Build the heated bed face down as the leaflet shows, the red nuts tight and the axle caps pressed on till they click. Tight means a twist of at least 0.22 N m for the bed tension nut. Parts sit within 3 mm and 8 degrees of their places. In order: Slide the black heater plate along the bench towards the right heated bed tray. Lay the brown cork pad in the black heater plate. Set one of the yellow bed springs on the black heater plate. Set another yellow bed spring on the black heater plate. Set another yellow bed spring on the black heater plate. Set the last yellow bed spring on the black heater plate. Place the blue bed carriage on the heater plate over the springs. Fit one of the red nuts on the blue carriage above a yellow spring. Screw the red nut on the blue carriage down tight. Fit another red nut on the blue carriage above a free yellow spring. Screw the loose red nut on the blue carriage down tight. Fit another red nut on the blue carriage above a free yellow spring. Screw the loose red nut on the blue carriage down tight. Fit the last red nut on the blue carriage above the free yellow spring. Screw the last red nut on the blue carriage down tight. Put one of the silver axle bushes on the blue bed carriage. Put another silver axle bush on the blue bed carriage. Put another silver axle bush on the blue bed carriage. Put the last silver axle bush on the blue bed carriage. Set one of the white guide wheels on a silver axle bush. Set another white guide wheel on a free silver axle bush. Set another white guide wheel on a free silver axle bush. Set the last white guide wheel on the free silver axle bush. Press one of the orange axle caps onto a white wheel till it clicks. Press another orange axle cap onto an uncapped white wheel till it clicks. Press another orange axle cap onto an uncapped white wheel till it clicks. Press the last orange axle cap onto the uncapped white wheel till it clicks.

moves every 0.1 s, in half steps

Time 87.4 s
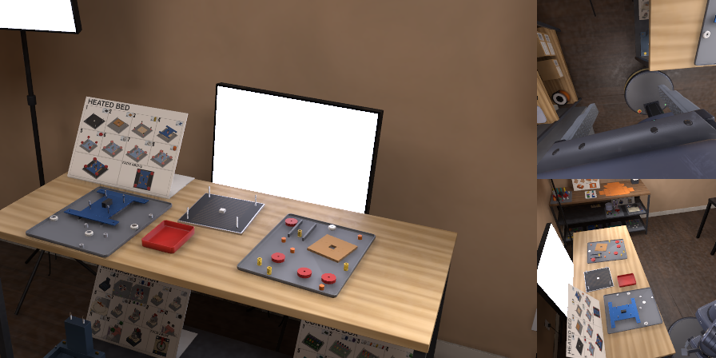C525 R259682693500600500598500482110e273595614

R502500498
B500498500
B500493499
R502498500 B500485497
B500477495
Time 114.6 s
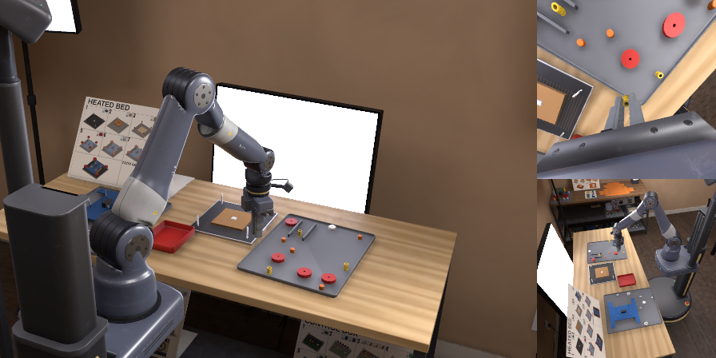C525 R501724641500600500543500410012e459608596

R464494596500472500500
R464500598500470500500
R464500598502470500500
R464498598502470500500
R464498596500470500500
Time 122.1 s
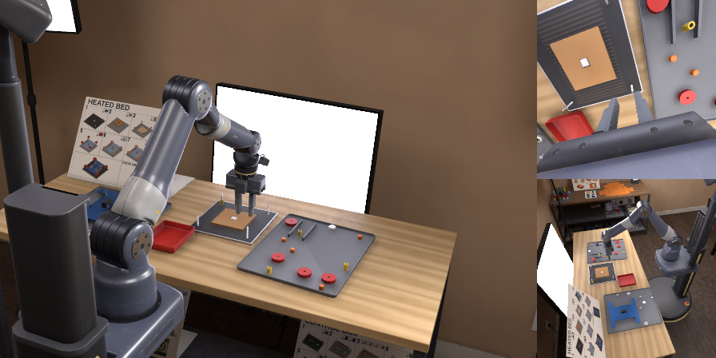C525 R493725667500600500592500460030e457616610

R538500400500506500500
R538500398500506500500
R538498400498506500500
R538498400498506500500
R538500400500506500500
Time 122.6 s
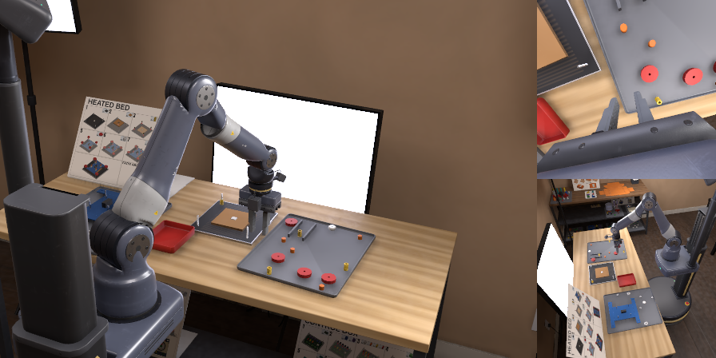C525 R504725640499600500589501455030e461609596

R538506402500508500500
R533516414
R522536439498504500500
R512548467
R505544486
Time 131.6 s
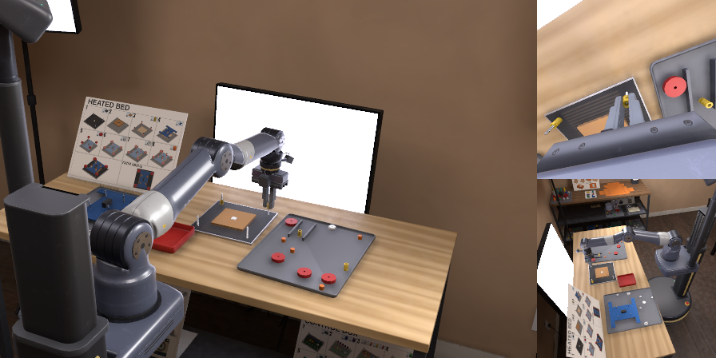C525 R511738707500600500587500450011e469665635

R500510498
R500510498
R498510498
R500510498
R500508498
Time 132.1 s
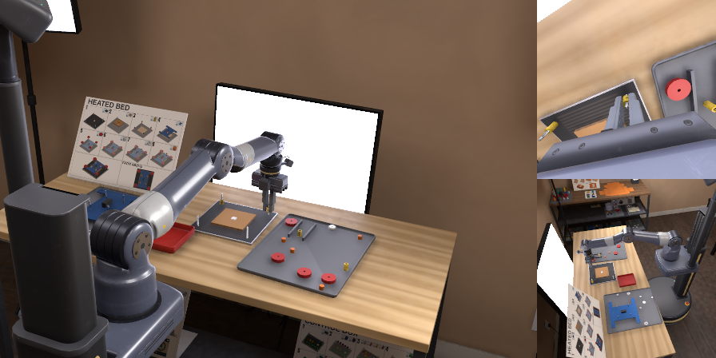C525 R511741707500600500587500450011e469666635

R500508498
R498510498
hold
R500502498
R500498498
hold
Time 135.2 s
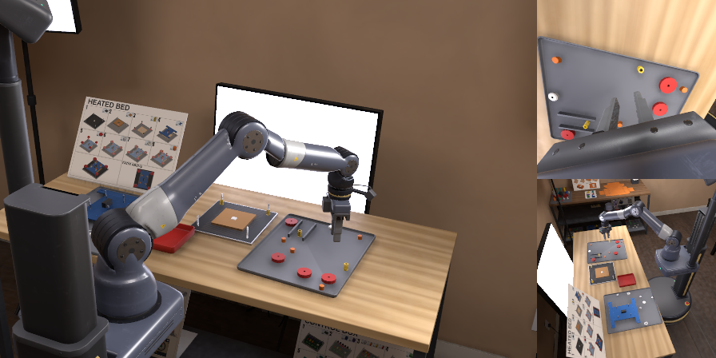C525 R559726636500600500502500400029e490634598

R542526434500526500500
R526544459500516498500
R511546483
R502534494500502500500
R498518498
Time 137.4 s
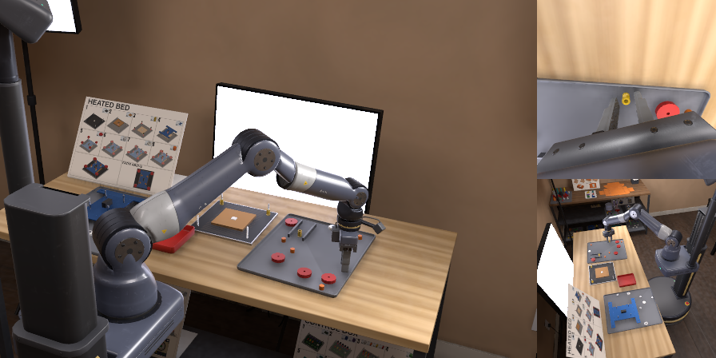C525 R564744628500600500491500400029e498644595

R498500498
R498498498500500500471
hold
hold
hold
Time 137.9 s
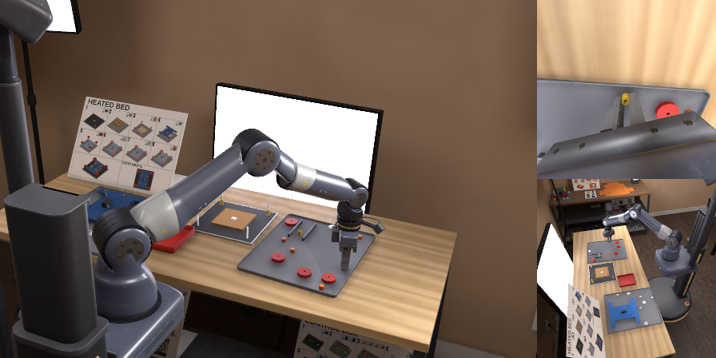C525 R564744628500600500491500400012e498644595

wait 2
R498496500
R498478500
R498454500
R492426502500498498500
R482410507500494500500
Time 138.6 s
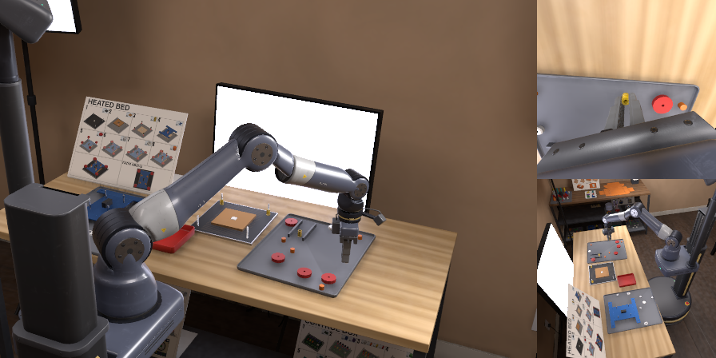C525 R564735628500600500492500400012e496639594

R453424521500484500500
R426454536500474500500
R409476543500468500500
R403490544500466502500
R401498546500466502500
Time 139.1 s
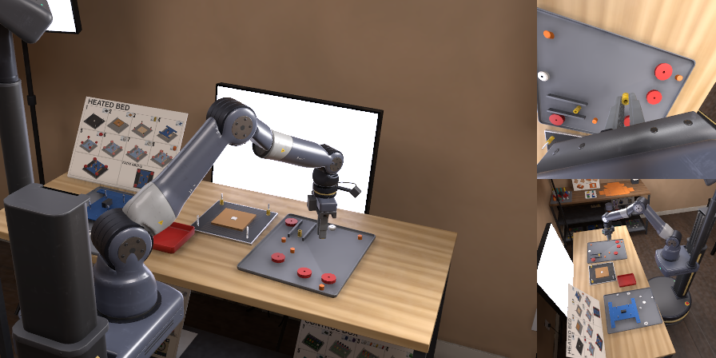C525 R547723636500600500512500401012e482624597

R403500546500466500500
R405498545500466500500
R405498547500466500500
R405498545500468502500
R403498544500466502500
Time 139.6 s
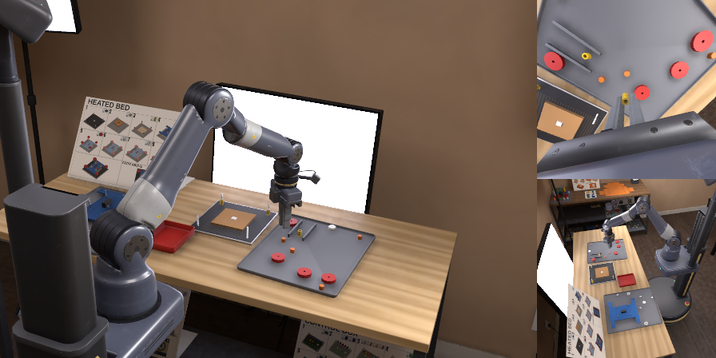C525 R521724650501600500543499410012e469617602

R403498546502466500500
R405500547502466500500
R403498544500466502500
R405498545500466502500
R403500546500466500500
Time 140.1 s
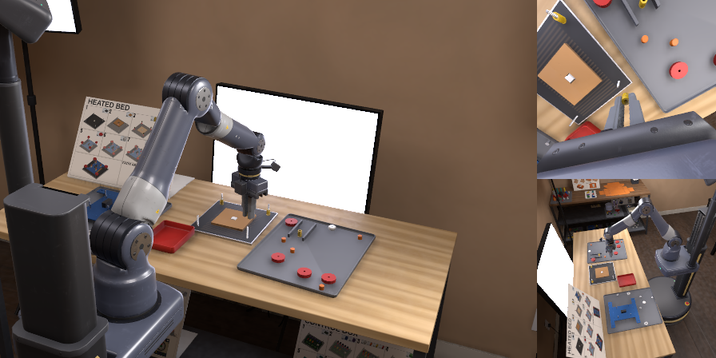C525 R493724664500600500572500431012e456614607

R403498546500466500500
R405498545500466500500
R405498545502468502500
R407500545502468502500
R409502543500468500500
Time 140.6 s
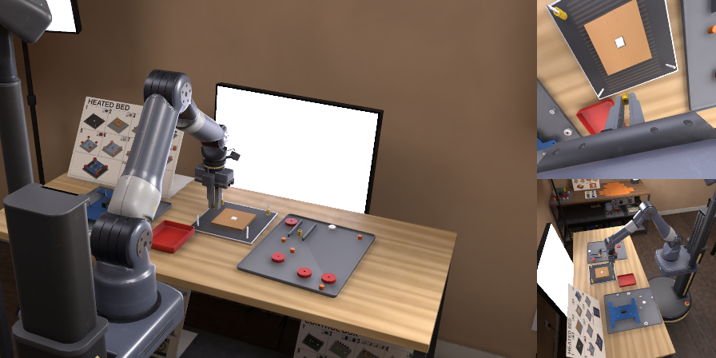C525 R469724676500600500589500454012e444614613

R430514534500474500500
R451528523500482502500
R475528511502490502500
R492522502
hold
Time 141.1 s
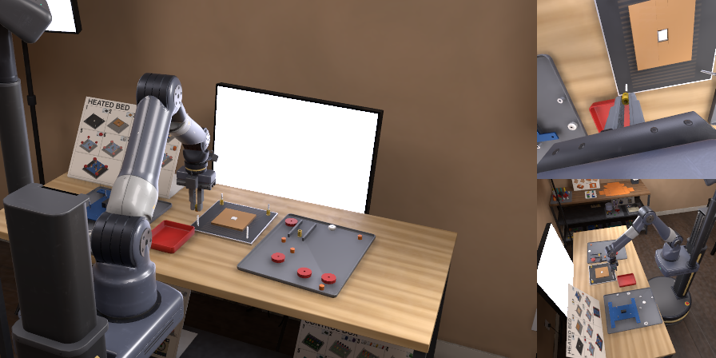C525 R455730683500600500596500471012e439618619

R502502498
hold
hold
hold
hold
R502498496
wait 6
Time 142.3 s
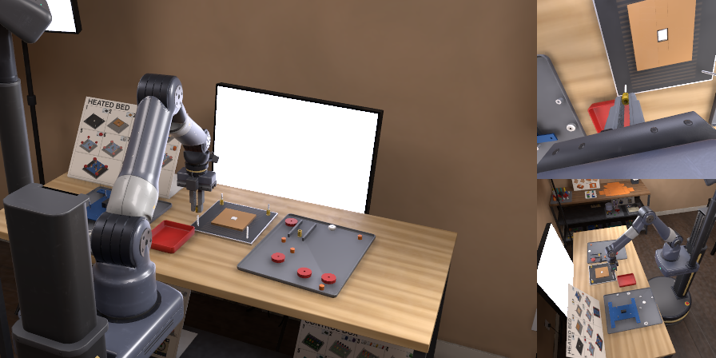C525 R455730683500600500596500471012e439618619

R500502498
R500506500
R500510500
R500510498
R500510498
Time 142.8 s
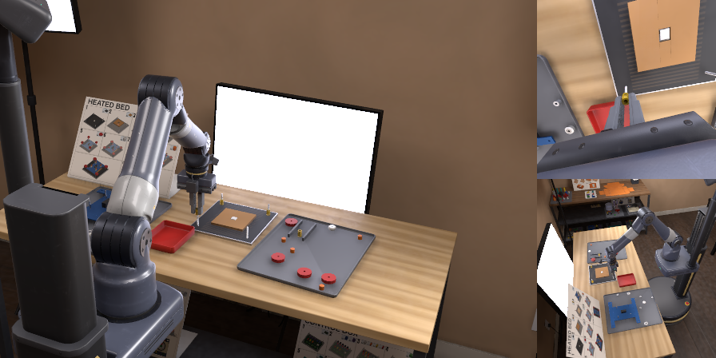C525 R455732683500600500596500471012e439619620

R500510498
R500510498
R500510498
R500510498
R500508498
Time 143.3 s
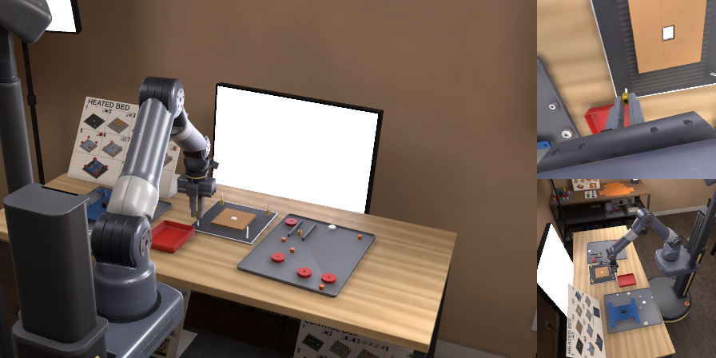C525 R455736683500600500596500471012e440620622

R500510498
R500510498
R500510498
R502508498
R502510498
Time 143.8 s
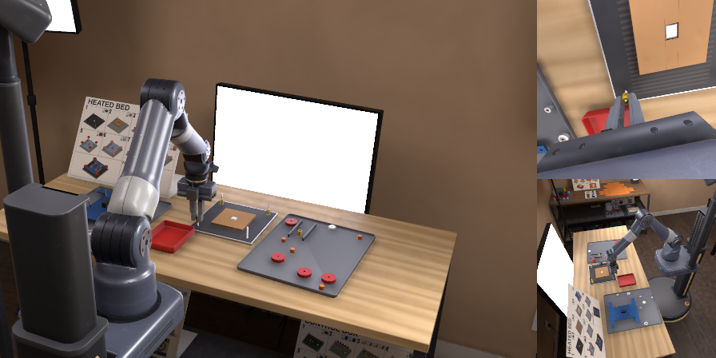C525 R455738683500600500596500471012e440622623

R500510498
R500510498
R500510498
R500510498
R500508498
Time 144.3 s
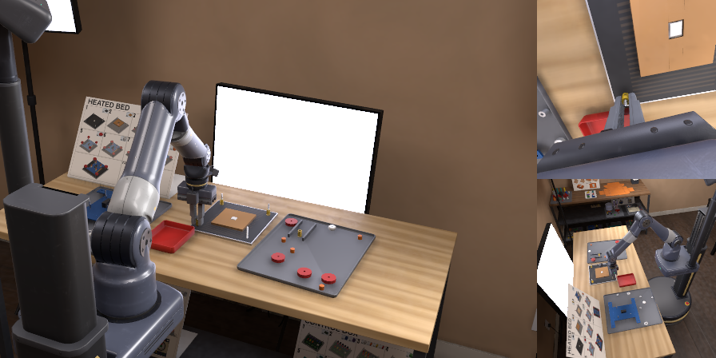C525 R455742683500600500596500471012e440624624

R500508498
R500506498
hold
hold
R500500498500500500515
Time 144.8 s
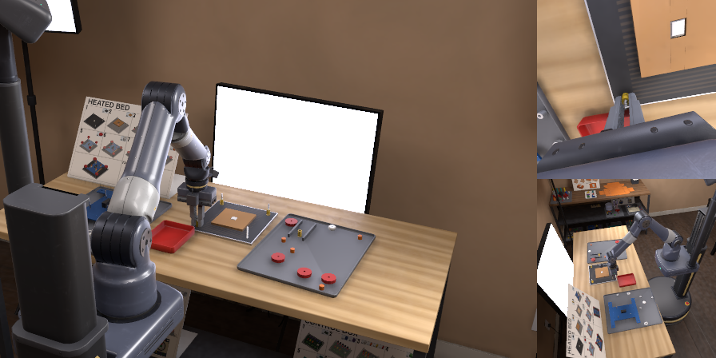C525 R455743683500600500596500471012e440624625

R500500498500500500511
hold
hold
R500490498
R500470498
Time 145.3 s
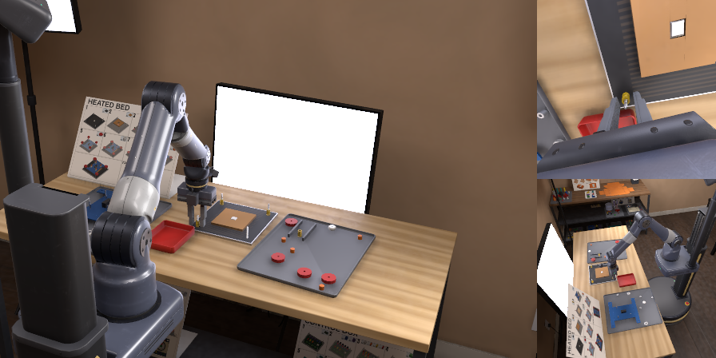C525 R455742683500600500596500471027e440624625

R504446496500498500500
R518422497500492500500
R536418494500486500506
R561446492500474500500
R579476491500466500500
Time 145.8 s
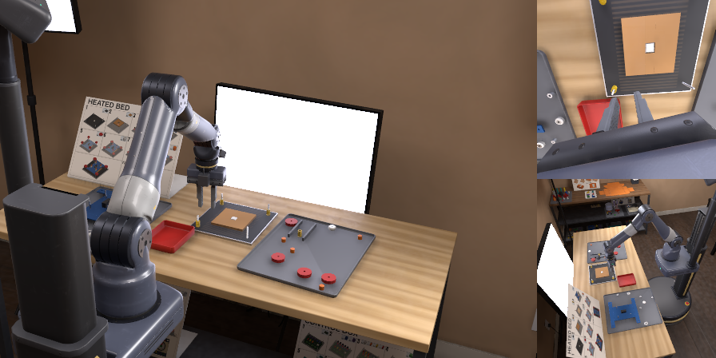C525 R465726682500600500599500486029e443617617

R583494491500464500500
R583498491500464500500
R585498491500464500500
R583500489500464500500
R583500489500462498500
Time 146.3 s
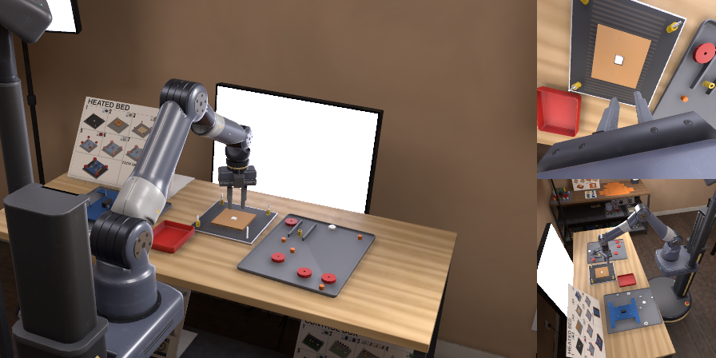C525 R486725680499600500599501516029e454620617

R583498489500462498500
R583498491500464500500
R583500491500464500500
R583500489500464498500
R583498489502464498500
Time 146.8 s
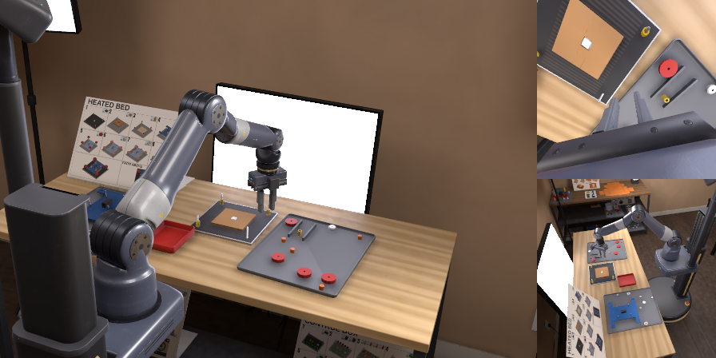C525 R511725677500600500585500552029e465627616

R583498491502464500500
R583500491500464500500
R581504491500464498500
R573514490500466498500
R552536493500476500500
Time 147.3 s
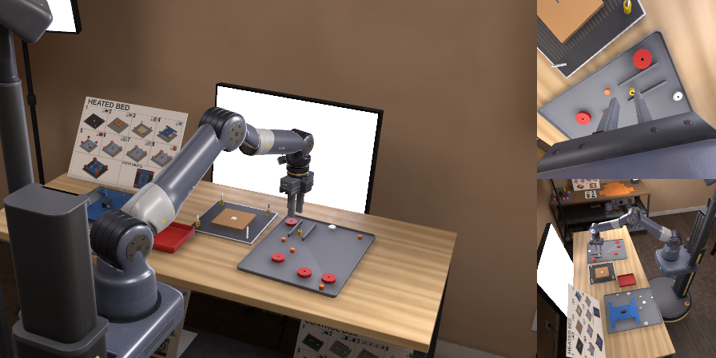C525 R530727675500600500565500576029e477638617

R530550496500486500500
R512544497
R502524498
R498510498
hold
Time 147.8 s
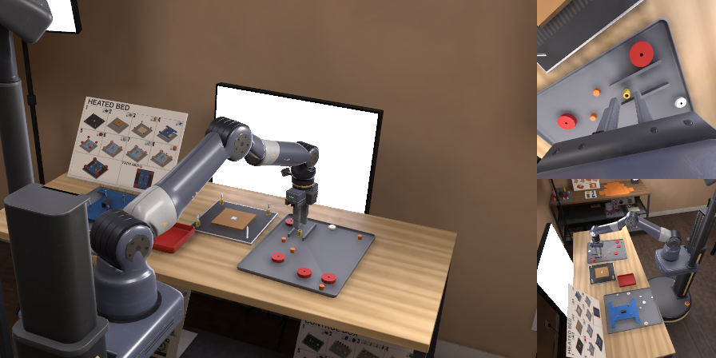C525 R535736674500600500560500580029e481645618

hold
hold
hold
hold
R498498500
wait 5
R498518498
R496536498
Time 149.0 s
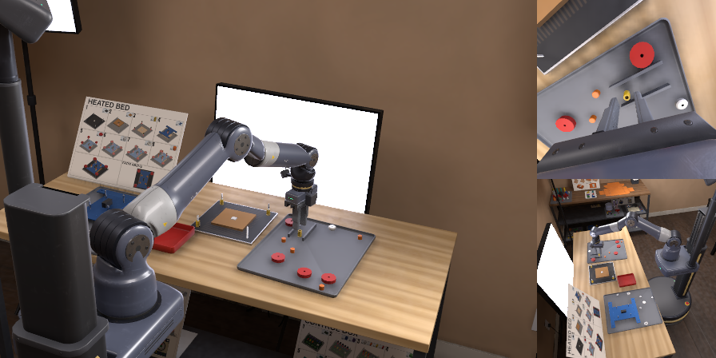C525 R534739674500600500561500580029e481645618

R496538498
R498526500
R500514498
R500504498
hold
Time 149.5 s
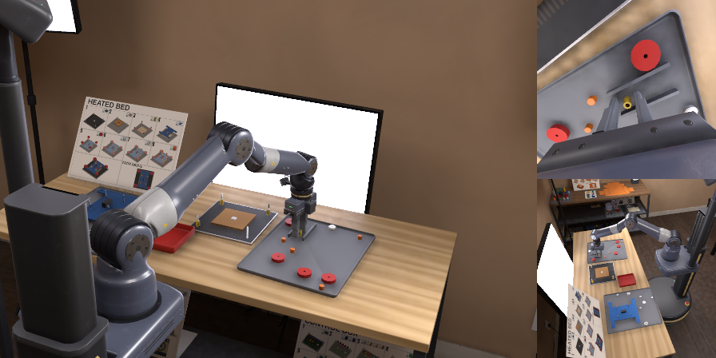C525 R534744674500600500561500580029e482648619

R498498500500500500471
hold
hold
R500500498
hold
hold
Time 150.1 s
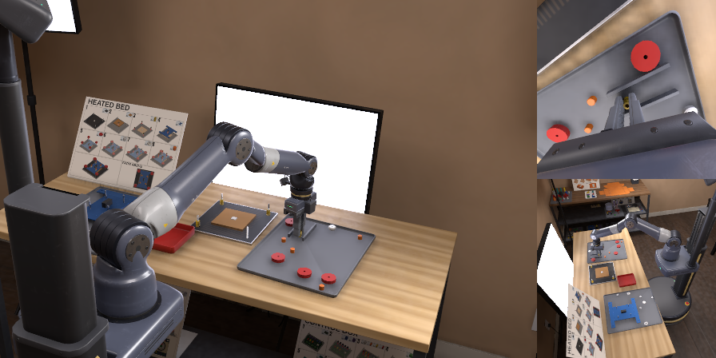C525 R534744675500600500561500580012e482649619

R500496498
R500478498
R498454498
R492426498502502500500
R480412495500506500500
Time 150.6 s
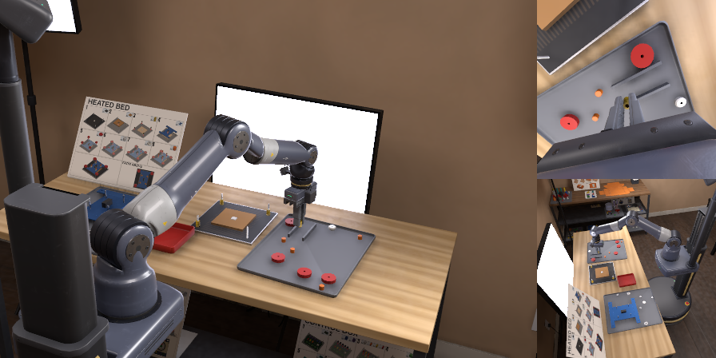C525 R533733674500600501562500579012e480643618

R448424491500514500500
R419452485500524500500
R403476482500530500500
R397492482500532500500
R395498482498532500500
